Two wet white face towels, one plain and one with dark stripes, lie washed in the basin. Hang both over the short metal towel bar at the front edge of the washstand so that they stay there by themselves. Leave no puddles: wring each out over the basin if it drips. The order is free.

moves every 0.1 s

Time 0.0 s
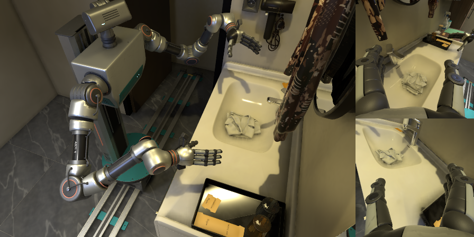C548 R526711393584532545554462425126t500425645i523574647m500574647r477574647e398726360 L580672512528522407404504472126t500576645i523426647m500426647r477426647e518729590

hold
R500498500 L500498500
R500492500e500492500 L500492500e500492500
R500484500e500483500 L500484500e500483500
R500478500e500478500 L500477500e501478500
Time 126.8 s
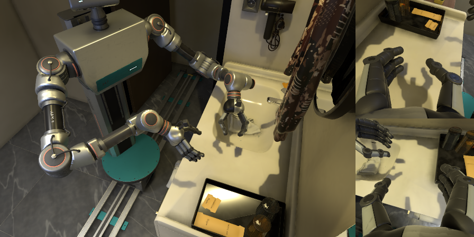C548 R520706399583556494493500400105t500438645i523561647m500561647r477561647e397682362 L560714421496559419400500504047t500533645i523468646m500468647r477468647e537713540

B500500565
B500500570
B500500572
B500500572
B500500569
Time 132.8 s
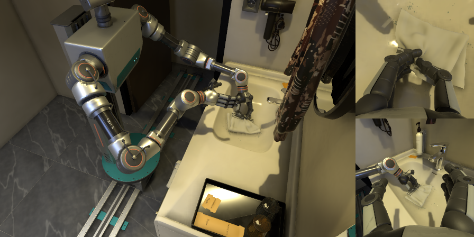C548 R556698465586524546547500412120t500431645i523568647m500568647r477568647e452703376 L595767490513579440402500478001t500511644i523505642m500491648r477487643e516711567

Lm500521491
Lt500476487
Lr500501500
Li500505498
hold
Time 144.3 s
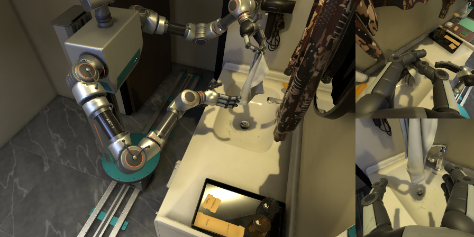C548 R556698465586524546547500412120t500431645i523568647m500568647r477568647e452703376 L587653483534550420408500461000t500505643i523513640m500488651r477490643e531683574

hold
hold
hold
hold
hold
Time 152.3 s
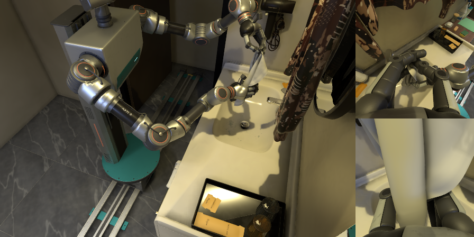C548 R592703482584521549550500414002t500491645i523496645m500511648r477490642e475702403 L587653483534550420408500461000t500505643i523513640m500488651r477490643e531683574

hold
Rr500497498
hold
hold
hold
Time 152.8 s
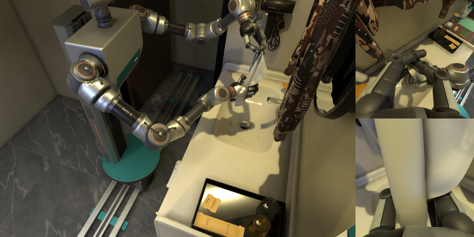C548 R592703482585521549550500414002t500491645i523496645m500511648r477490641e475702403 L587653483534550420408500461000t500505643i523513640m500488651r477490643e531683574

hold
hold
hold
hold
hold
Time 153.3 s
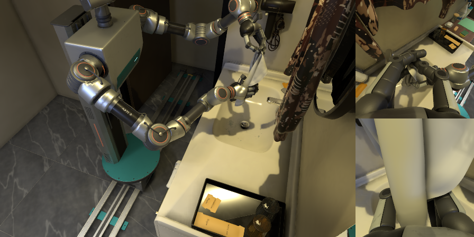C548 R592703482585521549550500414002t500491645i523496645m500511648r477490641e475702403 L587653483534550420408500461000t500505643i523513640m500487651r477490643e531683574

hold
hold
R499500498 L500503501
R494500489500498500500 L502519505499502499500
R489500479500497499500 L505536508499505499500
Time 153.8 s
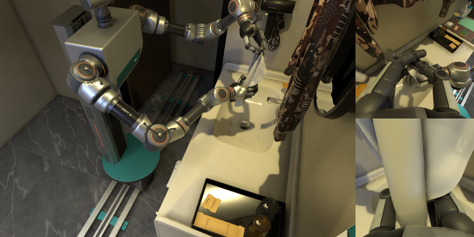C548 R590703480584521550551500414002t500491645i523495644m500511648r477490641e474702400 L587656484533550420408500462000t500505643i523513640m500487651r477490643e530686576

R487500474501496499500 L507544510498506500500
R487500473501496499500 L507545510497506499500e484531508
R487499474500496499500 L505545509495506498500e481533505
R487498474500496499500 L504546508493506498500e479534504
R487499474501496500500 L503546508490506498500e476536501
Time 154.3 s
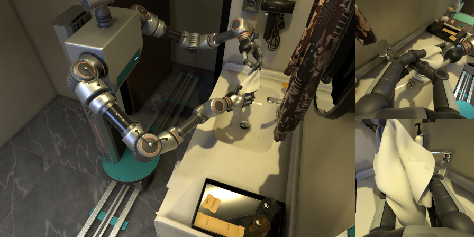C548 R584703467581519555556500417002t500491645i523495644m500511648r477490641e466698385 L590678488526544414404500472000t500504643i523513640m500487651r477491643e521703580

R487500474501496500500 L503547507487506497500
R487500474501496499500 L503547506486505496500
R488499475498495497500 L503544505486504500500
R492499485486494488500 L501527502488498519500
R498499495473493479500 L500509500490492539500r500501500
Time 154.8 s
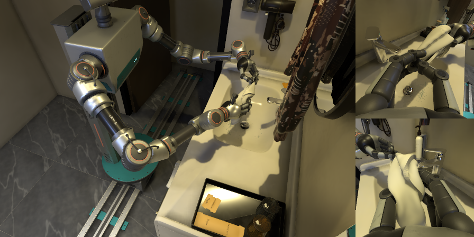C548 R577703453578517561563488423002t500491645i523495644m500511648r477490641e459693374 L592702491517521404403486480000t500504643i523513640m500488651r477491642e509718576

R500500500467492474500 L500501500491489548500e498501499
R500500501466492473500 L500500500491489550500
R500500501466492474500 L499500499491489550500
R500500500466492474500 L499500499491489550500
R500500501467492473500 L500500500491489550500e500501499
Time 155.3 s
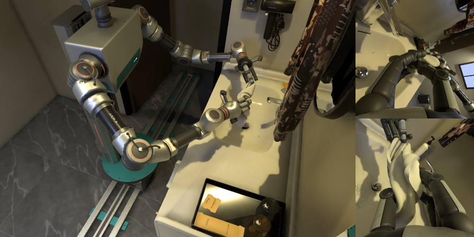C548 R577703453578518561547419464002t500492644i523495644m500511648r477489640e460691374 L591703491518521404461412474000t500503642i523513640m500487651r477491643e509718577

R500500501467492473500 L500499500491489550500
R500500500466492474500 L500500499491490550500
R500499500466492474500 L500500499491490550500t500482489
R500500501467492474500 L499500500491489550500
R500500501467492474500 L499499500490489550500
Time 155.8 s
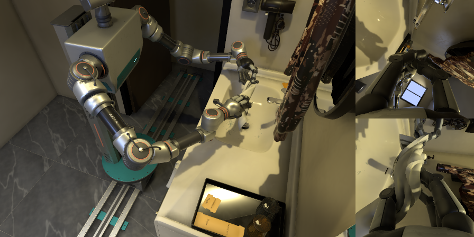C548 R577703454577517561504402522001t500492644i523495644m500511648r477488640e460692375 L591703490517521404546412489000t500502641i523513640m500487651r477490643e509718577

R500500501466492474500t500523486 L500499500490489550500e499501498
R500500500466492473500 L500500499491489550500
R500500500466492473500e498511506 L500500499491489550500
R500500500466492474500 L500499500491489550500
R500500500466492474500 L499499500490489550500r500504498
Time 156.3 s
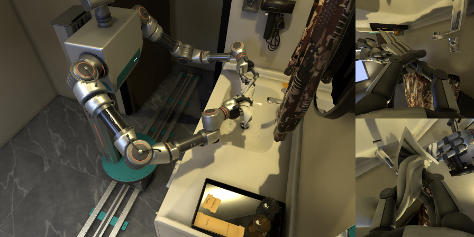C548 R577703454577517561452453574001t500493644i523496645m500512648r477488640e460696378 L591703490518521404598498518000t500501641i523513640m500486652r477488644e509718577

R500500500467492474500 L499499500490489550500
R500500500467493474500 L500500500490490550500e501500500
R500500500466493473500 L501499501490489550500
R499501499466492473500 L501499501491489551500
R499500499466492474500 L500499501491489551500e500500500
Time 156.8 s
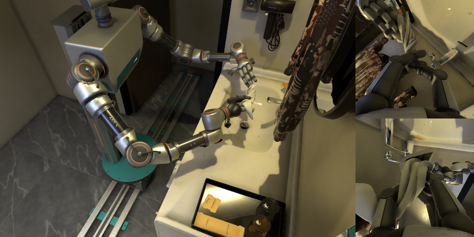C548 R577703455577517562437532570001t500494643i523497645m500512649r477488640e459702381 L591703489517521404552581527000t500500641i523513640m500486652r477489644e509717578

R499500500466493474500 L500499501490489550500
R500500499466493473500 L501499501490489550500
R500500499466493473500 L501499502491489550500
R500500499466493473500 L501499502491488550500
R500499499466493473500 L501498502490488550500
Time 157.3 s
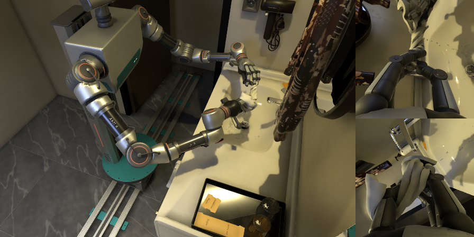C548 R578703456577517562464591521001t500494643i523497645m500512649r477488640e459706384 L591703488517521404458590512000t500500641i523513640m500486652r477490643e510717579

R499500498468493475500 L500498502491489546500e499500501
R499500498480496485500 L500499502495493529500
R500500498493499495500
L501500503
hold
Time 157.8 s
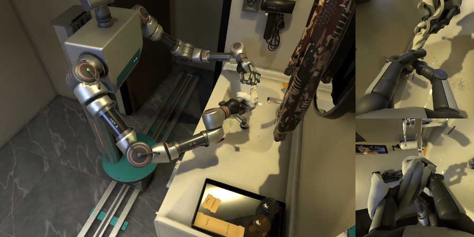C548 R578703456577518562486598489000t500494643i523497645m500512649r477488640e459707386 L590703488517521404422563500000t500500641i523513640m500486652r477490643e510717579

hold
hold
hold
hold
hold
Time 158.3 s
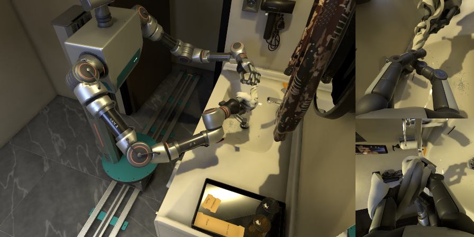C548 R578703456576518562486598489000t500494643i523497645m500512649r477488640e459707386 L591703488517521404422563500000t500500641i523513640m500486652r477490643e510717579

hold
hold
L501500502500500500500
hold
hold
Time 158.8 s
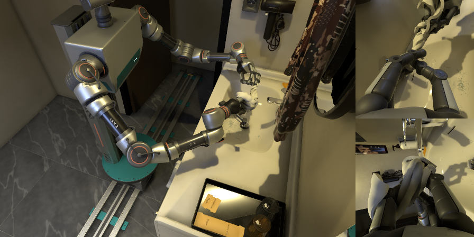C548 R578703456577518562486598489000t500494643i523497645m500512649r477488640e459707386 L591703488517521404422563500000t500500641i523513640m500486652r477490643e510717579

hold
hold
hold
hold
hold
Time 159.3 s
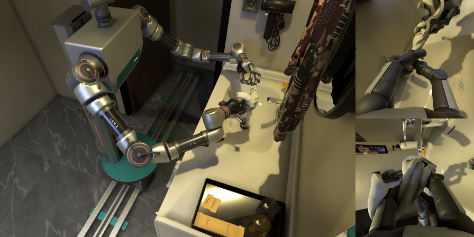C548 R578703456577518562486598489000t500494643i523497645m500512649r477488640e459707386 L591703488517521404422563500000t500500641i523513640m500486652r477490643e510717579

hold
hold
hold
hold
hold
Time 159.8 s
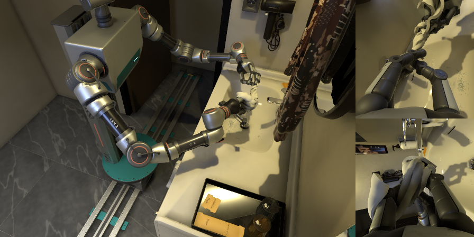C548 R578703456577518562486598489000t500494643i523497645m500512649r477488640e459707386 L591703488517521404422563500000t500500641i523513640m500486652r477490643e510717579

hold
hold
hold
hold
hold
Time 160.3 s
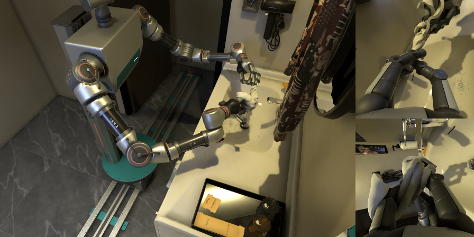C548 R578703456577518562486598489000t500494643i523497645m500512649r477488640e459707386 L591703488517521404422563500000t500500641i523513640m500486652r477490643e510717579

hold
hold
hold
hold
hold
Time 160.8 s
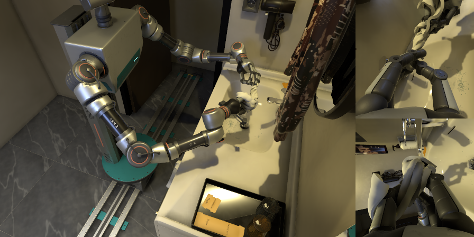C548 R578703456577518562486598489000t500494643i523497645m500512649r477488640e459707386 L591703488517521404422563500000t500500641i523513640m500486652r477490643e510717579

hold
hold
hold
hold
hold
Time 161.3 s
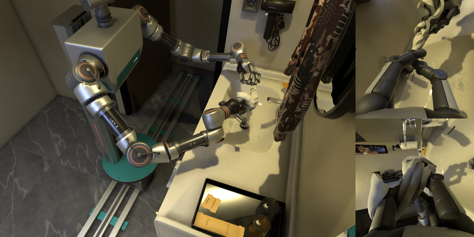C548 R578703456577518562486598489000t500494643i523497645m500512649r477488640e459707386 L591703488517521404422563500000t500500641i523513640m500486652r477490643e510717579

hold
hold
hold
hold
hold
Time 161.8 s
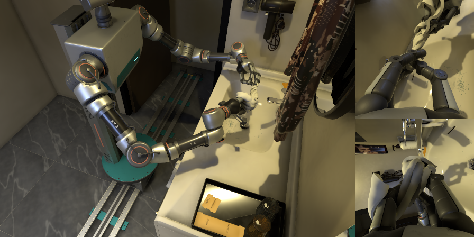C548 R578703456577518562486598489000t500494643i523497645m500512649r477488640e459707386 L591703488517521404422563500000t500500641i523513640m500486652r477490643e510717579

hold
hold
hold
hold
hold
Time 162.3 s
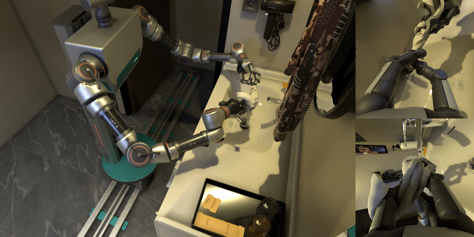C548 R578703456577518562486598489000t500494643i523496645m500512649r477488640e459707386 L591703488517521404422563500000t500500641i523513640m500486652r477490643e510717579

hold
hold
hold
hold
hold
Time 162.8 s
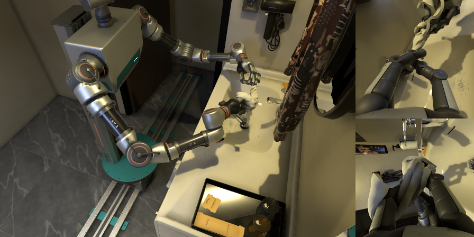C548 R578703456577518562486598489000t500494643i523496645m500512649r477488640e459707386 L591703488517521404422563500000t500500641i523513640m500486652r477490643e510717579

hold
hold
hold
hold
hold
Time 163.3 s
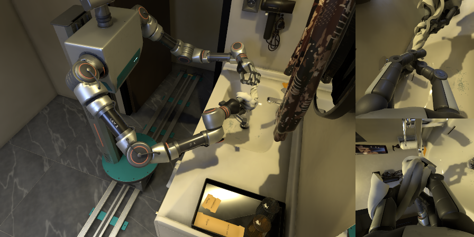C548 R578703456577518562486598489000t500494643i523496645m500512649r477488640e459707386 L591703488517521404422563500000t500500641i523513640m500486652r477490643e510717579

hold
hold
hold
hold
hold
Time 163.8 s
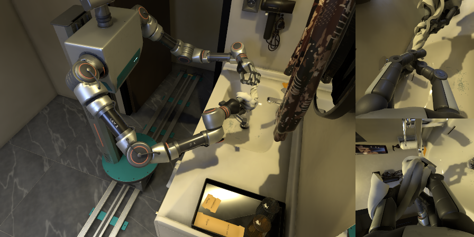C548 R578703456577518562486598489000t500494643i523496645m500512649r477488640e459707386 L591703488517521404422563500000t500500641i523513640m500486652r477490643e510717579

hold
hold
hold
hold
hold
